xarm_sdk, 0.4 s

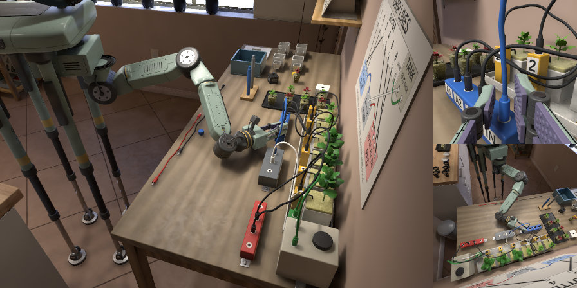R 898 -205 62, 88 46 -5, 47 -88 2, 20. Base. Camera 610 -1104 724, 4 78 -63, 100 -6 -1
arm.set_servo_cartesian([898.0, -205.4, 62.2, 158.0, -87.0, 49.8])
arm.set_gripper_position(145)
base.move(0.0, 0.0, 0.0)

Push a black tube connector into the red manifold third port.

arm.set_servo_cartesian([886.4, -210.7, 64.3, 164.4, -86.0, 42.4])
base.move(0.0, 0.2, 0.0)
